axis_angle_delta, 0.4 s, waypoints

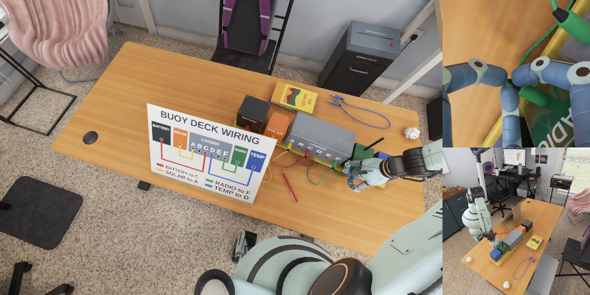R 382 -175 39, 6 24 -97, 99 -10 3, 8, tips 0 -18 132, 11 -2 129, -6 -3 125. Base. Head 17 66. Camera 24 227 817, 39 12 -92, 30 -96 0

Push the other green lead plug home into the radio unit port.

position: -0.9 0.1 -0.1; rotation: -0.07 0.65 0.76 0.7; gripper: 0.0; thumb: 0.0 0.2 0.0; index: -1.3 0.1 -0.7; middle: 1.4 0.4 -0.9
base: 0.1 0.0 0.0
